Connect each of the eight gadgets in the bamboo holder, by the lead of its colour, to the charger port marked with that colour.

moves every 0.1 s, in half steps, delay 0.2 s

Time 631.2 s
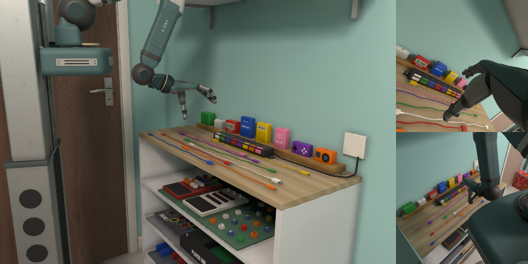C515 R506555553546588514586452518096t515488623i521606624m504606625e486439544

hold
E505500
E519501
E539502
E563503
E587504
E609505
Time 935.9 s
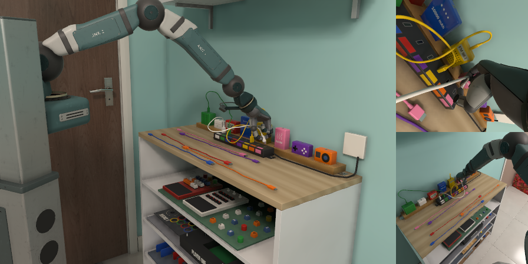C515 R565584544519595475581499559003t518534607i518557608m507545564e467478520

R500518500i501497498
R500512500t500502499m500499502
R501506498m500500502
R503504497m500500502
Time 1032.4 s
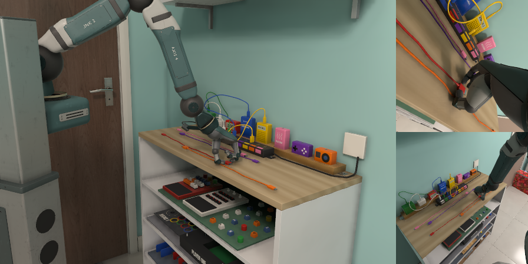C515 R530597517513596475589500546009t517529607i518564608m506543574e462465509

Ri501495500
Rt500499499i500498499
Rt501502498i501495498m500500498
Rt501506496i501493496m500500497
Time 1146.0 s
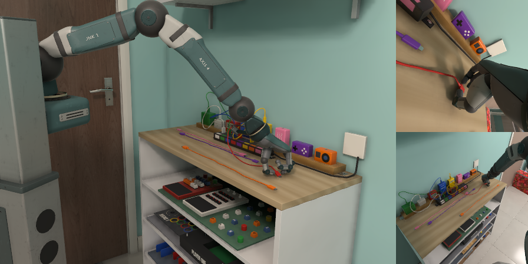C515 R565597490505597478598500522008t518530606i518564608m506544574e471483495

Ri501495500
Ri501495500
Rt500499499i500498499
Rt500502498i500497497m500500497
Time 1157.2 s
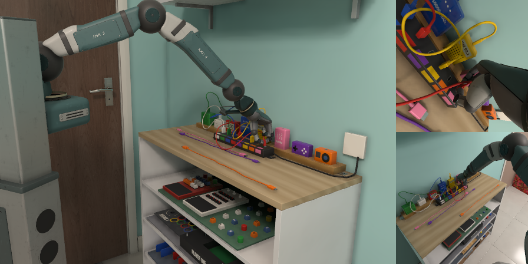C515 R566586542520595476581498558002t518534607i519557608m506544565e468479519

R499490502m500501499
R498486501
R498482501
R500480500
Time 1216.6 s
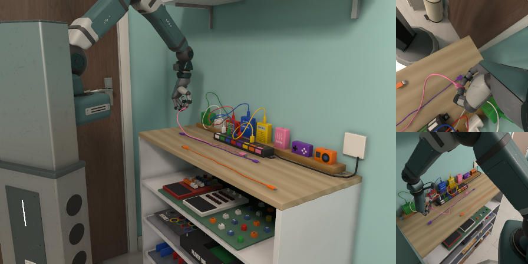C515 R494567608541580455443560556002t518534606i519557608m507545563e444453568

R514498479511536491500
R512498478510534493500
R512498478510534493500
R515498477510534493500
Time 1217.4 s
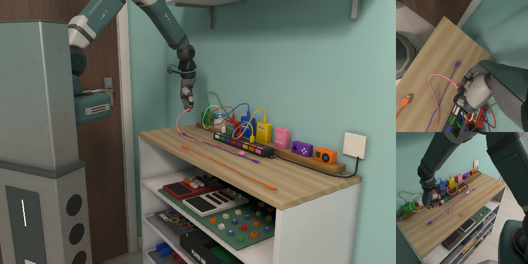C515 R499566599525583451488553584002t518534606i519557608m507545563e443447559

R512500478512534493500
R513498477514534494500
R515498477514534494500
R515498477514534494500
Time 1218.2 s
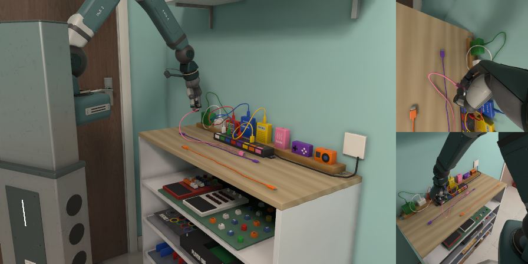C515 R504566589509591460537534586002t518534606i519557608m507545563e443442551

R513498477516534494500
R513498477516532494500
R515500477518532495500
R513500475518532495500
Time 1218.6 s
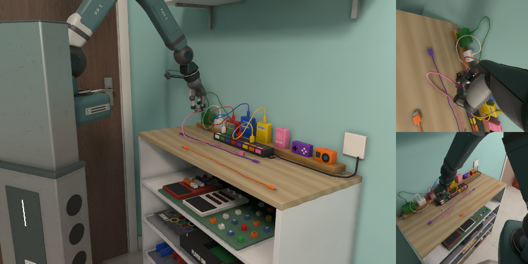C515 R507565585504595470559522578002t518534606i519557608m507545563e442441547

R513500475518532495500
R513500477518532495500
R513500477520532495500
R513498475520532495500
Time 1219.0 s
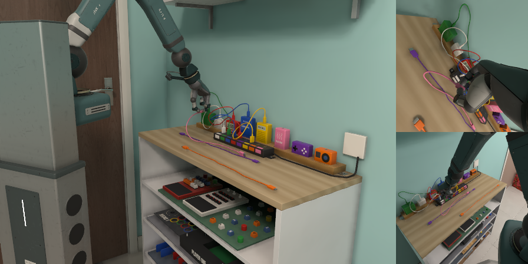C515 R509566581502599483577510564002t518534606i519557608m507545563e442440544

R511498476518528495500
R508500486511518497500
R504500495
hold
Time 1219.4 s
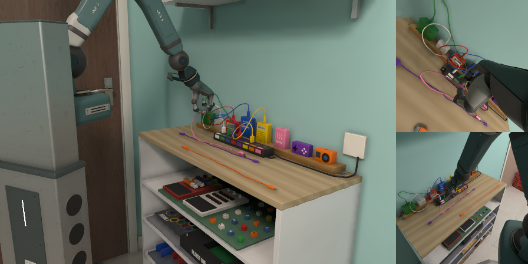C515 R512565577502600495588500548002t518534606i519557608m507545563e442440542

Rt500507498i501492496
hold
hold
hold
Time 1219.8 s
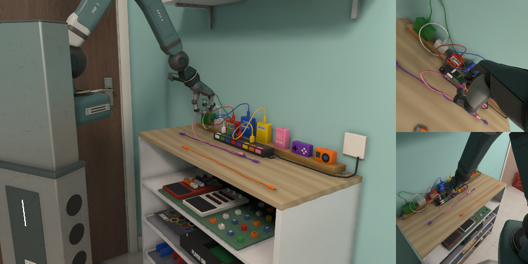C515 R512565577502600495588500548002t518534607i518557608m507545563e442439542

hold
hold
hold
hold
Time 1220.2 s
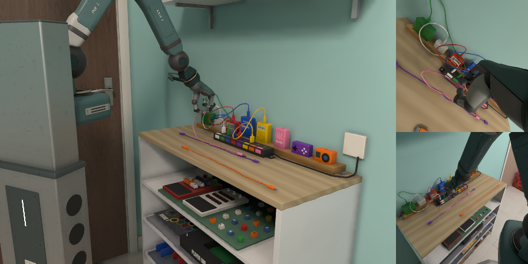C515 R512565577502600495588500548002t518534607i518557608m507545563e442439542

hold
hold
hold
hold
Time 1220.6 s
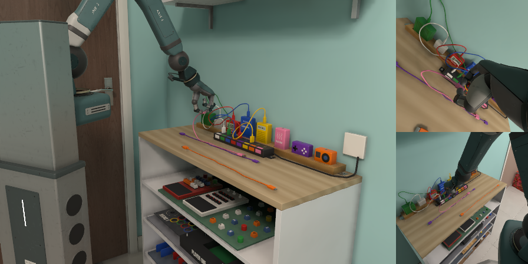C515 R512565577502600495588500548002t518534607i518557608m507545563e442439542

hold
hold
hold
hold
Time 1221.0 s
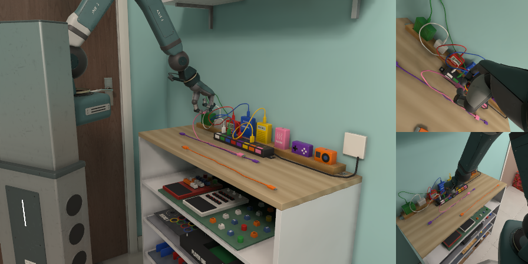C515 R512565577502600495588500548002t518534607i518557608m507545563e442439542

hold
hold
R497500503 B500500499
R496500505 B500500495
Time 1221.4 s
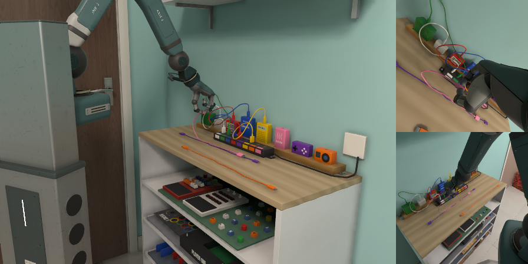C515 R512565577502600495588500548002t518534607i518557608m507545563e442439542

R496500507500498500500 B500500491
R496500507 B500500487
R493500513500496500500 B500500485
R489500518500496500500 B500500482
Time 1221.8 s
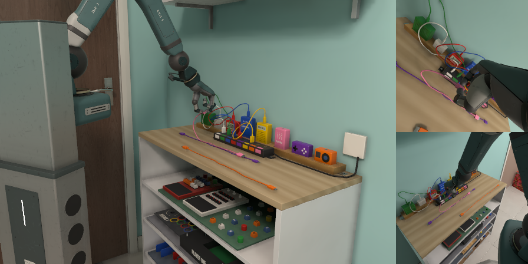C515 R513565576502600495588500547002t518534607i518557608m507545563e443439541

R489500522500494500500 B500500480
R486500526500494500500 B500500478
R484500529502494500500 B500500478
R482500531502492500500 B500500478
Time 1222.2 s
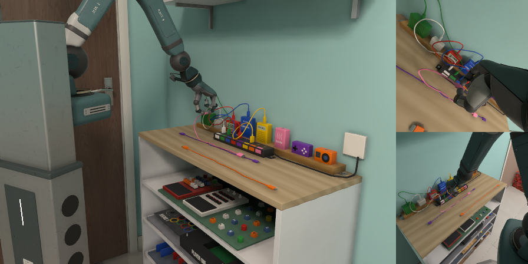C515 R514565573502600495589500545002t518534607i518557608m507545563e444439540

R482500533500492500500 B500500480
R482500534500492500500 B500500481
R481500532500492500500 B500500483
R484500530500492500500 B500500486
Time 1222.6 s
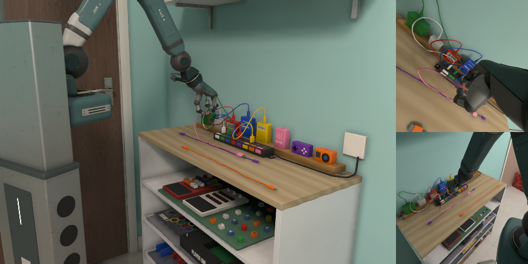C515 R514565573502600496589500545002t518534607i518557608m507545563e444439540

R485500526502494500500 B500500489
R487500523502494500500 B500500493
R490500519
R492500517500496500500
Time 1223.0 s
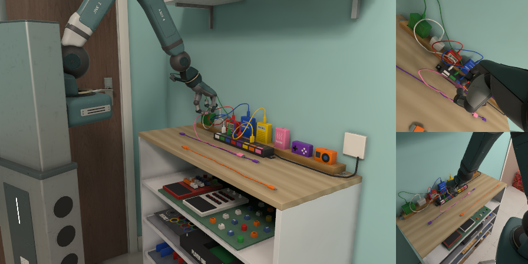C515 R513566574502600496589500546002t518534607i518557608m507545563e444439540

R493500513
R495500508500498500500
R498500504
hold
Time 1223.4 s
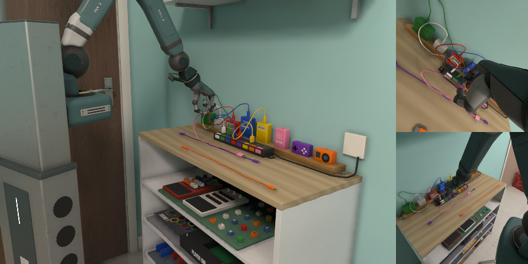C515 R512566576502600496588500548002t518534607i518557608m507545563e444439541

hold
hold
R498498496495502514500
R497496494489504527500
R497496492487506533500
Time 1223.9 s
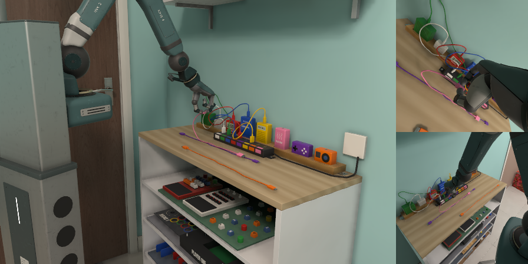C515 R512566577501600496588501548002t518534607i518557608m507545563e444439541

R495496491487506533500
R495494491487504533500
R495494489487504533500
R497496490487506533500
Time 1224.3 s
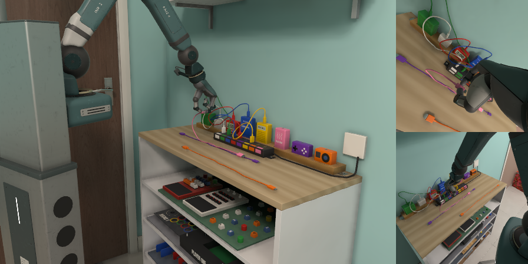C515 R510565575478597487586526543002t518534607i518557608m507545563e446440541

R497496492487506531500
R495496491487506531500
R495494491487506531500
R496496496492504519500
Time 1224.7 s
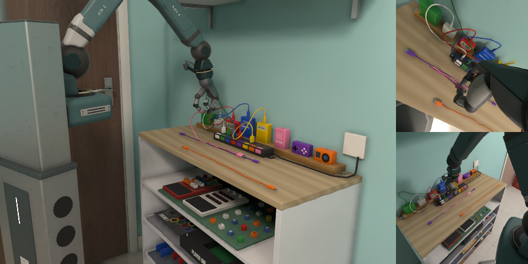C515 R508563572455587479579550536002t518534607i518557608m507545563e451444543

hold
hold
R500500500500498500500
hold
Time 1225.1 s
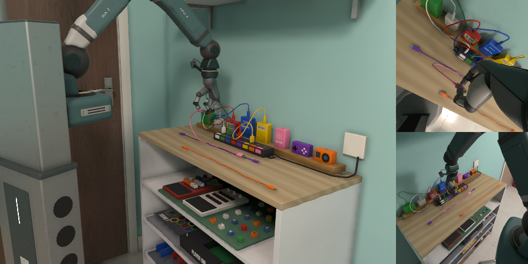C515 R507562571445580476573560532002t518534607i518557608m507545563e454446544

R500502502 B500500499
hold
B500500498
B500500497
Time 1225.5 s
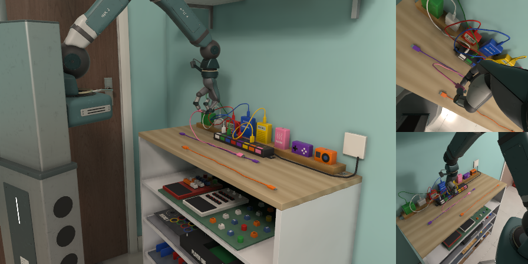C515 R507563571445580476573560532002t518534607i518557608m507545563e454446544

R500500502 B500500496
R498500504 B500500496
R497500506500498500500 B500500496
R498500506 B500500496
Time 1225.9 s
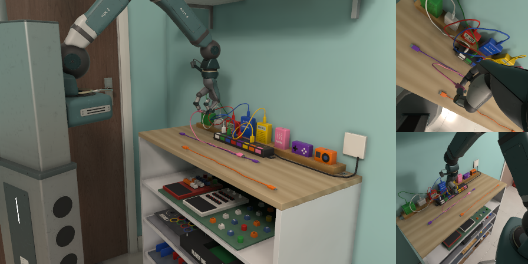C515 R507563571445580476573560531002t518534607i518557608m507545563e454446544

R496500506 B500500495
R495500508500498500500 B500500494
R495498508 B500500494
R495498508500498500500 B500500494
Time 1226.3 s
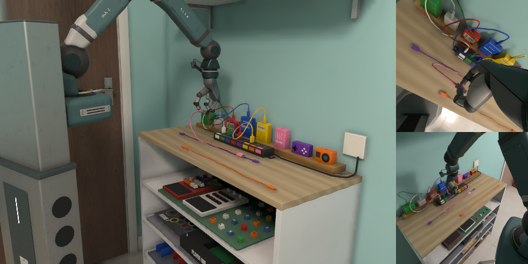C515 R507563571445580476574560531002t518534607i518557608m507545563e454446543

R495500508500498500500 B500500493
R495500510500498500500 B500500492
R495500512500498500500 B500500492
R493500514500496500500 B500500491
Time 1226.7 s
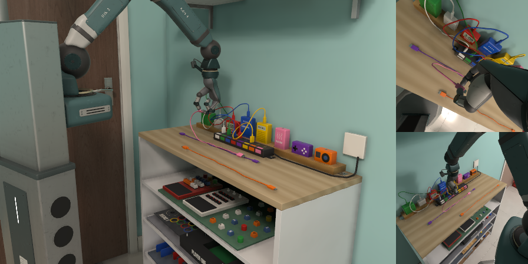C515 R508563570445580477574560531002t518534607i518557608m507545563e455446543

R493500514500496500500 B500500491
R494500512 B500500490
R492500514500496500500 B500500490
R492500516 B500500489
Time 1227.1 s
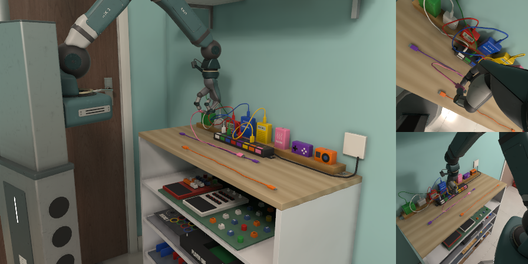C515 R508563570445580477574560531002t518534607i518557608m507545563e455446543

R492500516500496500500 B500500489
R492500516500496500500 B500500488
R490500516500496500500 B500500488
R490498518500496500500 B500500488
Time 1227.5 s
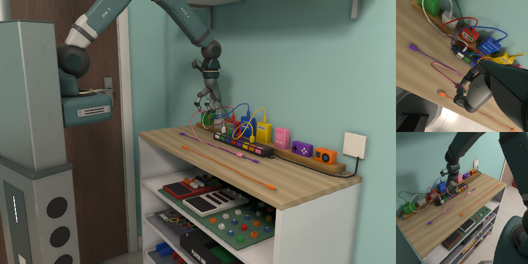C515 R508563569444580477574560531002t518534607i518557608m507545563e455446542

R488498520500494500500 B500500487
R489500520 B500500486
R489500520500496500500 B500500486
R489500521500494500500 B500500486
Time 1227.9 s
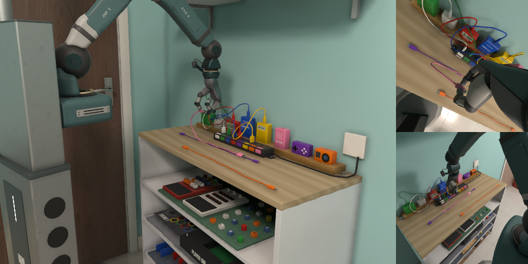C515 R508563569445580477574560531002t518534607i518557608m507545563e455446542

R489500521500494500500 B500500485
R487500521500494500500 B500500485
R488500523500494500500 B500500484
R486500525500494500500 B500500484
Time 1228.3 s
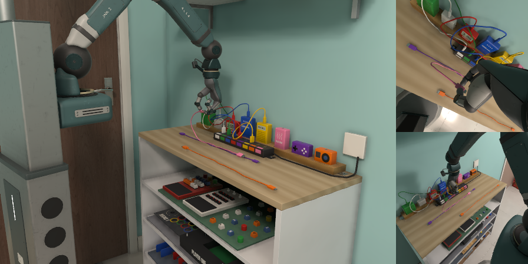C515 R508563569444580477574560530002t518534607i518557608m507545563e456446541

R486500524500494500500 B500500483
R487500524500494500500 B500500483
R487500526500494500500 B500500483
R486500528500494500500 B500500483
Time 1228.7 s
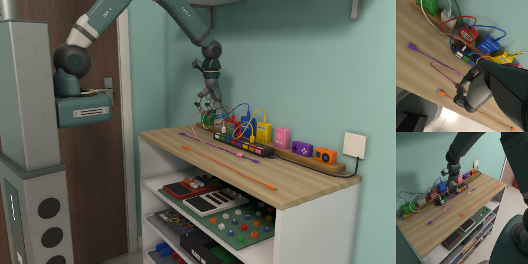C515 R509563568444580477574560530002t518534607i518557608m507545563e456446541

R484500529500494500500 B500500482
R484500527500494500500 B500500481
R486500525500492500500 B500500481
R485500527500492500500 B500500481
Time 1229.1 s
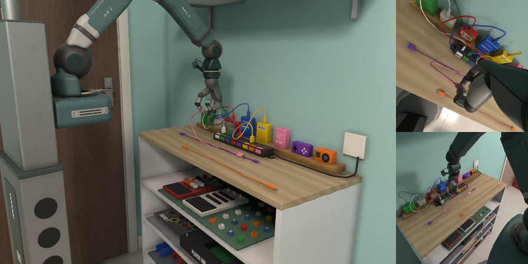C515 R509563568444580478574560530002t518534607i518557608m507545563e456446541

R484500530500492500500 B500500481
R484500530500492500500 B500500480
R485500531500494500500 B500500480
R483500531500494500500 B500500479
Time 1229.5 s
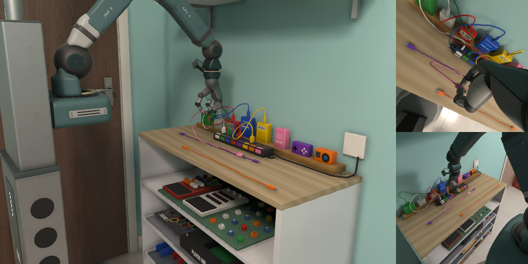C515 R509563568444580478574560530002t518534607i518557608m507545563e457446540

R484500532500492500500 B500500479
R482498532500492500500 B500500479
R483498533500492500500 B500500479
R482500533500492500500 B500500478
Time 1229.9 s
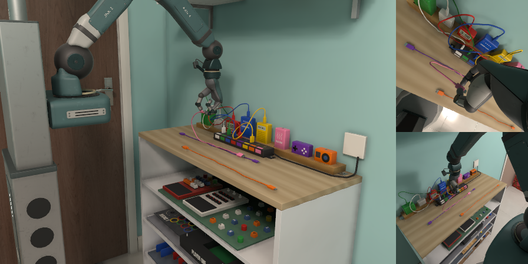C515 R509563567444580478575560529002t518534607i518557608m507545563e457446539

R482500534500492500500 B500500477
R483500534500492500500 B500500477
R483500534500490500500 B500500478
R482500535500490500500 B500500478
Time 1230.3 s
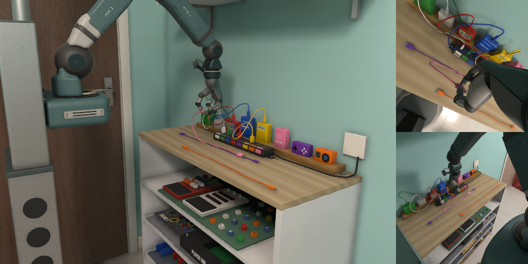C515 R509563567444580478575560529002t518534607i518557608m507545563e457445539

R481500536500492500500 B500500477
R481500535500492500500 B500500476
R481500535500492500500 B500500476
R480500537500490500500 B500500476
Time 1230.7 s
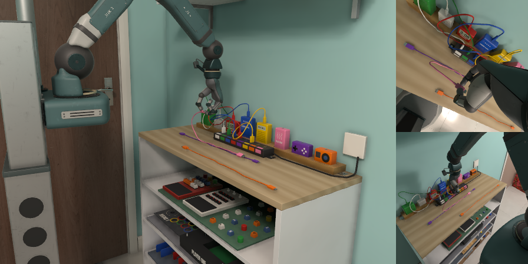C515 R509563567444580478575560529002t518534607i518557608m507545563e458446538

R481500537500490500500 B500500476
R481500537500490500500 B500500476
R480500539500492500500 B500500476
R481500539500492500500 B500500475
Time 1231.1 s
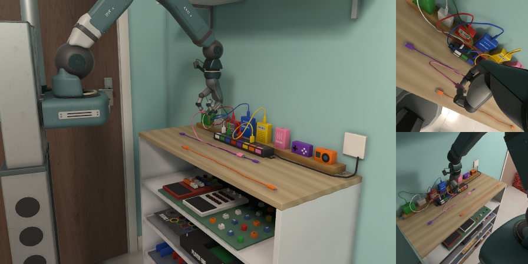C515 R509563567444580478575560529002t518534607i518557608m507545563e458446537

R479500539500490500500 B500500475
R480500539500490500500 B500500475
R479498538500490500500 B500500475
R478498539500490500500 B500500475
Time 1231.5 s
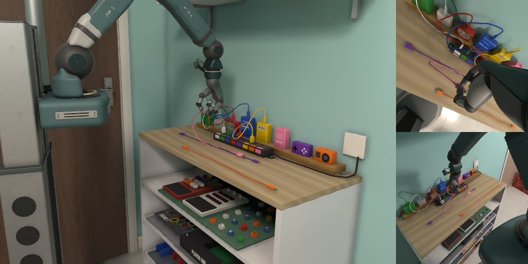C515 R510563566444580478575560529002t518534607i518557608m507545563e458446537

R479500540500490500500 B500500474
R480500540500490500500 B500500474
R481500540500490500500 B500500474
R479500540500490500500 B500500475
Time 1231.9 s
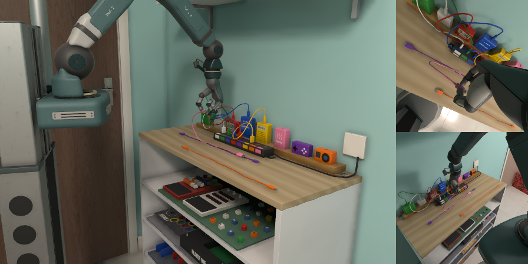C515 R510563566444580479575560529002t518534607i518557608m507545563e458446536

R478500539500490500500 B500500475
R479500540500490500500 B500500474
R480500540500490500500 B500500474
R480500540500490500500 B500500474
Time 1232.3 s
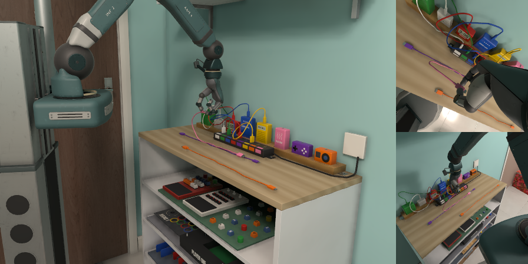C515 R510563566444580478575560529002t518534607i518557608m507545563e458446535

R478500541500490500500 B500500474
R479500541500490500500 B500500474
R479500540500490500500 B500500474
R479500541500490500500 B500500474
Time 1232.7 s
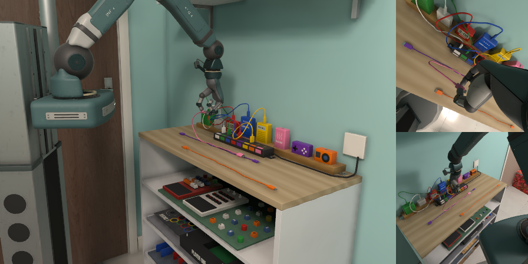C515 R510563566444580479575560529002t518534607i518557608m507545563e459446535

R479498543500490500500 B500500474
R478498542500490500500 B500500474
R477500541500490500500 B500500474
R479500540500490500500 B500500474
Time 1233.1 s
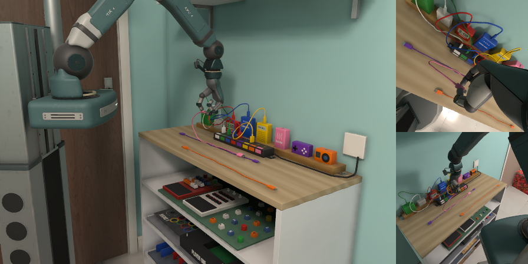C515 R510562566444580479575560529002t518534607i518557608m507545563e459446534

R480500540500490500500 B500500474
R478500541500490500500 B500500474
R479500541500490500500 B500500474
R478500541500490500500 B500500475
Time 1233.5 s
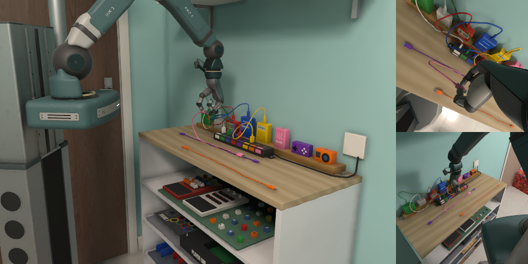C515 R510563566444580479575560529002t518534607i518557608m507545563e459447533

R479500541500490500500 B500500475
R478500541500490500500 B500500475
R480500539500492500500 B500500474
R481500540500492500500 B500500474
